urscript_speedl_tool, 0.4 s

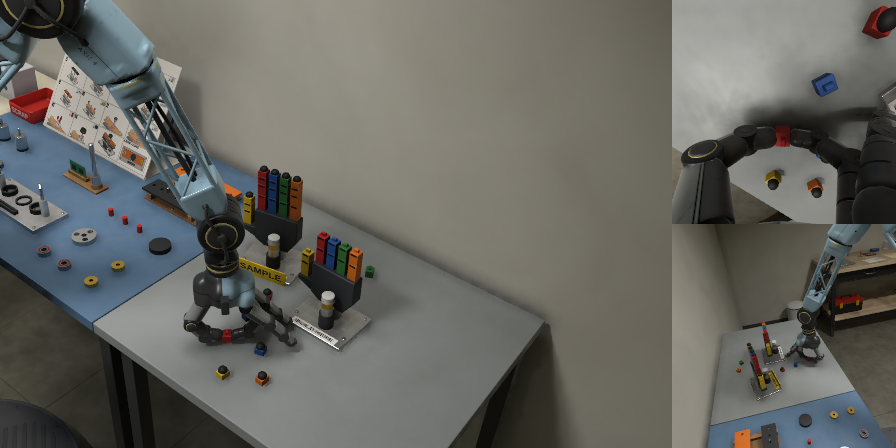R -137 1011 1011, 4 100 0, 99 -4 15, 12, tips 0 -20 157, 30 117 164, 0 15 159, -30 119 161. Base. Camera 1022, 4 58 81, 100 -7 0

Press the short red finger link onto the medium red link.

speedl(in_tool([0.001, 0.011, -0.195, 0.00, 0.00, -0.02]), a=5)
rq_move(255)
set_thumb([0.000, 0.004, 0.001])
set_index([0.000, -0.019, 0.015])
set_middle([0.000, -0.005, 0.001])
set_ring([0.000, -0.027, 0.018])
set_base([0.000, 0.000, 0.000])
